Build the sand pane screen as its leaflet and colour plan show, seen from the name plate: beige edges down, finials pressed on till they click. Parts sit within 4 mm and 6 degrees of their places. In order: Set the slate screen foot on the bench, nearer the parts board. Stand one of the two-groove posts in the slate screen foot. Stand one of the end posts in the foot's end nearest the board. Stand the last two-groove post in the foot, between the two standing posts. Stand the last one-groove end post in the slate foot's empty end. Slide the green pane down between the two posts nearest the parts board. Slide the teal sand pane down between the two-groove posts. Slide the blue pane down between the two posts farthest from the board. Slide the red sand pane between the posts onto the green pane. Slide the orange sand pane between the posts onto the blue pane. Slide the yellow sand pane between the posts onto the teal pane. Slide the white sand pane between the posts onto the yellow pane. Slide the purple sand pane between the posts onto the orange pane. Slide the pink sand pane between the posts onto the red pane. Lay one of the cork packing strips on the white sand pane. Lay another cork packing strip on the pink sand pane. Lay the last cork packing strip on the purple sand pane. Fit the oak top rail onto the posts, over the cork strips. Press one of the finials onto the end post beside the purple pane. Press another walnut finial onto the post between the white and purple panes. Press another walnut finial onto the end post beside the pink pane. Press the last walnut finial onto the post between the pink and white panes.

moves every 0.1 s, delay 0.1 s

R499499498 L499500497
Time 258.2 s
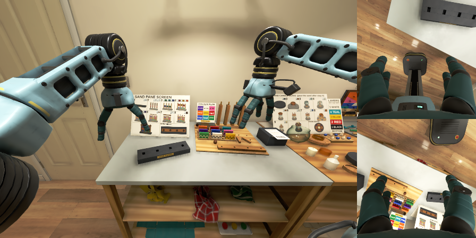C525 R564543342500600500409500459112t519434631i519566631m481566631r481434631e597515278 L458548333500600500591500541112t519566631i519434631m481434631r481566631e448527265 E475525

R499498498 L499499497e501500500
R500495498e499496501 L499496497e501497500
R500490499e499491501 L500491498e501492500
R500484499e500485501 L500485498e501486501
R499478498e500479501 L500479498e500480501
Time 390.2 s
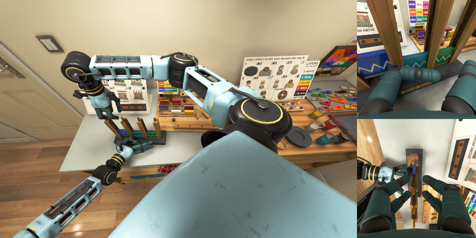C555 R430603330500600501500499600023t519480630i519520631m481520631r481481631e505559338 L445648321534529589593500464055t519592615i519522585m481431631r481592615e407591210 E451555

R546490541 L501501494m500494496
R553511547 L501500493m500494496
R556526550 L501499493m500494495
R557536550 L501499492m500494495
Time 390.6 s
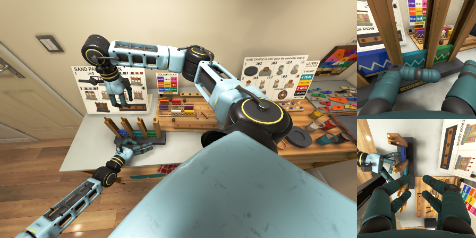C555 R444600343500600501500499600023t519480630i519520631m481520631r481481631e518557344 L445649319534530589593500464055t519592615i519522585m481425628r481592615e406591209 E451555

R556540549500501499500 L501499491
R556542548 L501496486m500500499
R555543548 L500494480m500504503
R555543548 L500492477m500505504
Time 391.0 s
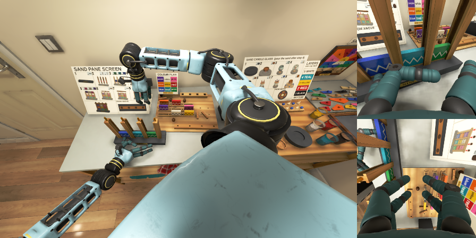C555 R461613358500600500501500600023t519480630i519520631m481520631r481481631e535560346 L445649316534530589593500465055t519592615i519522585m481422624r481592615e406591206 E451555

R555543548 L500493478
R555543549500500500500 L501494484
R555543548
R552541546 L501498496
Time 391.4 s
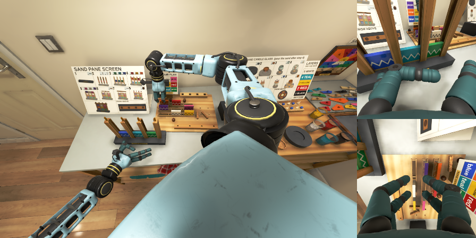C555 R478627374500600500501500600023t519480630i519520631m481520631r481481631e548562345 L444647310534530589594500465055t519592615i519522585m481426627r481592615e404592199 E451555

R548538542501501500500
R539532534
R530526525
R521519517
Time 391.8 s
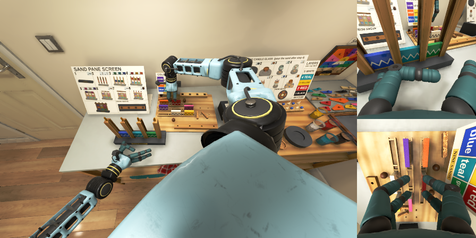C555 R493639387500600499502501600023t519480630i519520631m481520631r481481631e553564343 L444647310534530589593500464055t519592615i519522585m481426628r481592615e404592198 E451555

R514513511
R509508506
R505504504
R503502501
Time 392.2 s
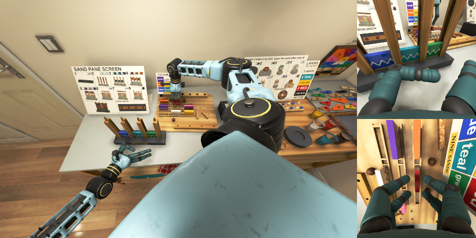C555 R498643391500600500502500600023t519480630i519520631m481520631r481481631e553565343 L444647310534530589593500464055t519592615i519522585m481426628r481592615e404592198 E451555

hold
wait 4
R499499498 L500499498
hold
R499498498
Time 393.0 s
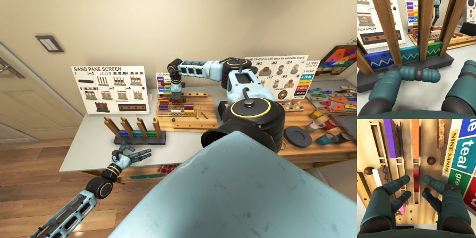C555 R498644392500600500502500600023t519480630i519520631m481520631r481481631e553566343 L444647310534530589593500464055t519592615i519522585m481426628r481592615e404592198 E451555

L500500498
hold
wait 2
R500504499
R500509499
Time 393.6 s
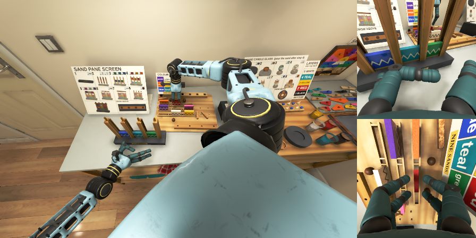C555 R498644391500600500502500600023t519480630i519520631m481520631r481481631e553566343 L444647310534530589593500464055t519592615i519522585m481426628r481592615e404592198 E451555

R500515498
R500517498
R500515498
R500510499500500500500
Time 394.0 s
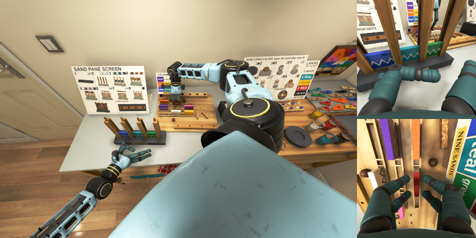C555 R498648391500600500502500600023t519480630i519520631m481520631r481481631e552567343 L444647310534530589593500464055t519592615i519522585m481426628r481592615e404592198 E451555

R500506499
hold
hold
hold
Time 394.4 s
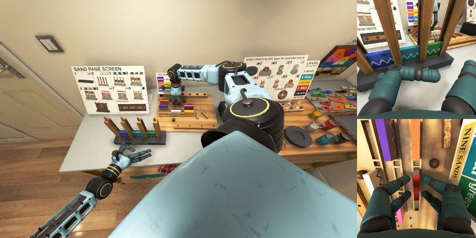C555 R498651391500600500502500600023t519480630i519520631m481520631r481481631e550568342 L444647310534530589593500464055t519592615i519522585m481426628r481592615e404592198 E451555

hold
Rt500503500i500495500m500495500r500504500 Lt500472515i500469540m500511503r500471516
Li500422548
Rt500503500 Lt500476512i500425542m500509503
Rt500503501i500495500m500495500r500504501 Li500440514
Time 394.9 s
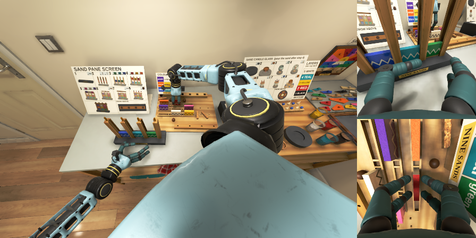C555 R498651391500600500502500600017t519483630i519516631m481516631r481484631e550569342 L444647310534530589593500464067t519568629i519485629m481435630r481570628e404592198 E451555

Rt500503500i500495500m500495500r500504500 Li500467497
Rt500504500i500495500r500504500 Li500484496
Rt500505500i500497500m500497500r500504500
Rt499500500i500499500m500499500r500501500
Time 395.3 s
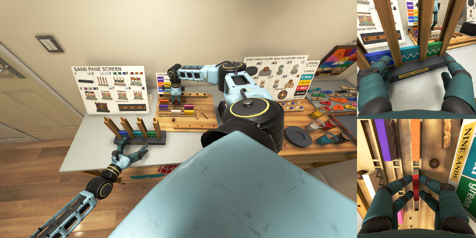C555 R498651391500600500502500600010t519486631i519512631m481512631r481486631e550568342 L444647310534530589593500464108t519563631i519439632m481437631r481563631e404592198 E451555

Rt500503498i500492497m500492497r500507497
Rt500507496i500485493m500485493r500514494 Li500499500
Rt500511495i500482491m500481491r500518491
hold
R500494498m500483492 L501496497501499499500
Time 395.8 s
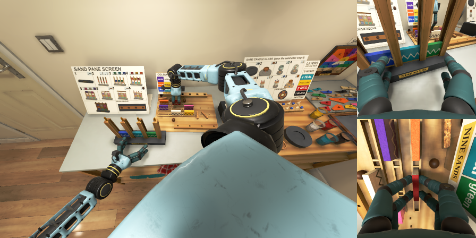C555 R498651391500600500502500600007t519487630i519510631m481511631r481488631e550569342 L444647310534530589593500464110t519563631i519437631m481437631r481563631e404592198 E451555

R500487498r500517492 L501492495504497499500
R499478496 L502485491508493497500e512516477
R497469493 L503477486513488496500e520524465
R493461484 L503470481518484496500
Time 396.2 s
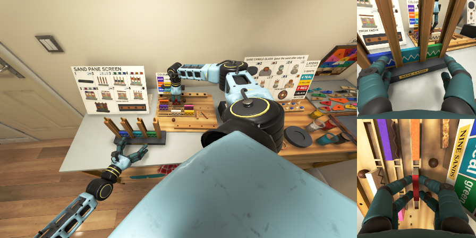C555 R498648391500600500502500600007t519487630i519510630m481511631r481488631e552567342 L445645309532526591594500467110t519563631i519437631m481437631r481563631e405594194 E451555

R487456473 L503465477521481496500
R481452460 L502466477521480497500
R475448450 L501470480518483498500
R472446443 L501477485514486499500
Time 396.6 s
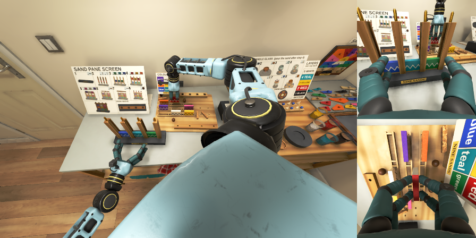C555 R494635385500600500502500600007t519487630i519510630m481511631r481488631e556563343 L445635303516507598599500484110t519563631i519437631m481437631r481563631e413601182 E451555

R470446439 L501483489511490499500
R468449435 L501489493508493499500
R467452433 L501493495
R466453431 L501495496503498500500
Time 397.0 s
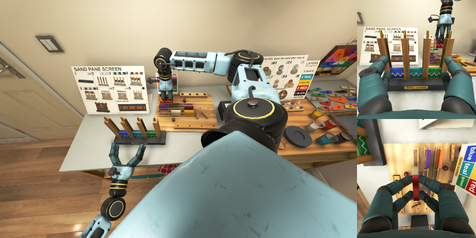C555 R485619367500600501502499600007t519487630i519510630m481511631r481488631e557559343 L445628300503494600600500497110t519563631i519437631m481437631r481563631e417604178 E451555

R466455431499499500500e470493508 L500497497
R467456432e466493508
R469459435
R473464442
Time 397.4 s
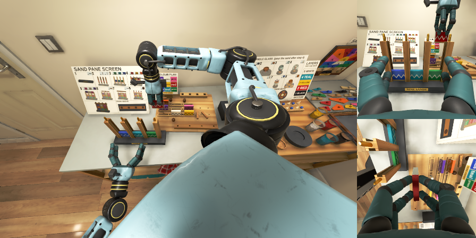C555 R474605346500600501501499600007t519487630i519510630m481511631r481488631e550557345 L445627299501491600600500499110t519563631i519437631m481437631r481563631e418604178 E451555

R477471452
R483480464
R488489475
R493496484
